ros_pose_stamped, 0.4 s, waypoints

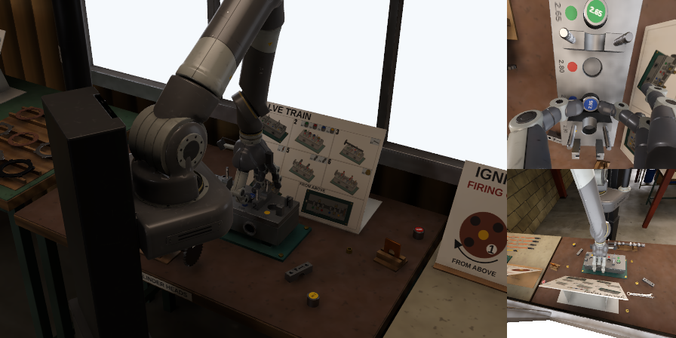R 390 280 114, 1 1 -100, 86 51 1, 22, tips 0 -25 158, 30 95 176, 0 20 161, -30 95 176. Base. Camera -316 -1042 1078, 41 76 -51, 88 -47 0
pose: {position: {x: 0.3900, y: 0.2804, z: 0.1141}, orientation: {x: 0.497, y: 0.868, z: 0.006, w: 0.003}}
gripper: {position: 0.0215}
thumb: {thumb_x: 0.0000, thumb_y: -0.0249, thumb_z: 0.1581}
index: {index_x: 0.0303, index_y: 0.0946, index_z: 0.1760}
middle: {middle_x: 0.0000, middle_y: 0.0199, middle_z: 0.1608}
ring: {ring_x: -0.0303, ring_y: 0.0946, ring_z: 0.1760}
base: {forward: 0.0000, left: 0.0000, turn_left: 0.000}

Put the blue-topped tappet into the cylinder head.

pose: {position: {x: 0.3901, y: 0.2799, z: 0.1085}, orientation: {x: 0.497, y: 0.868, z: 0.007, w: 0.003}}
gripper: {position: 0.0067}
thumb: {thumb_x: 0.0000, thumb_y: -0.0199, thumb_z: 0.1561}
index: {index_x: 0.0303, index_y: 0.0945, index_z: 0.1760}
middle: {middle_x: 0.0000, middle_y: 0.0111, middle_z: 0.1569}
ring: {ring_x: -0.0303, ring_y: 0.0945, ring_z: 0.1760}
